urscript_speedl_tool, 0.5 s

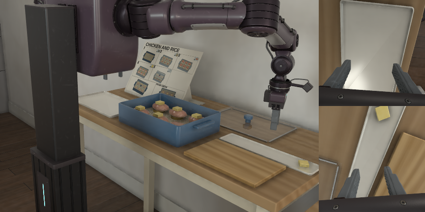R 404 440 1164, 0 100 1, -39 1 -92, 44. L -207 407 1667, 0 100 0, -73 0 -68, 76. Base. Camera 560, 1 31 95, 100 -2 0

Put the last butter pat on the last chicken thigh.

speedl(in_tool([0.194, 0.065, 0.073, 0.00, 0.00, -0.28]), a=5) # right
rq_move(152) # right
speedl(in_tool([0.001, 0.000, 0.000, 0.00, 0.00, 0.00]), a=5) # left
rq_move(79) # left
set_base([0.000, 0.000, 0.000])
